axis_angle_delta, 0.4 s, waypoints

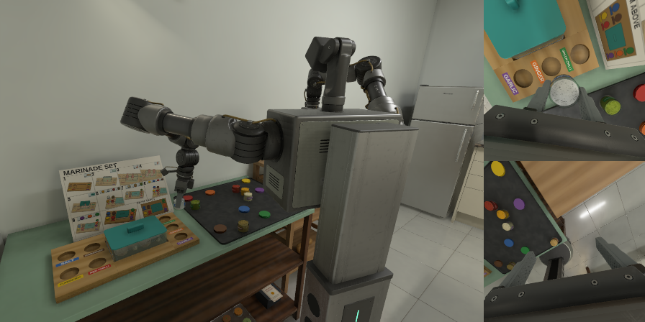R 561 -279 1178, 0 0 -100, 0 -100 0, 110. L 430 437 905, 6 20 -98, 97 -26 0, 49. Base. Camera -564 490 1402, 90 -31 -30, -31 -95 3

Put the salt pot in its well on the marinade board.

right position: 0.0 0.0 0.0
left position: -3.9 14.8 1.3; rotation: 0.81 -0.41 0.42 0.2; gripper: 3.7
base: 0.0 0.0 0.0
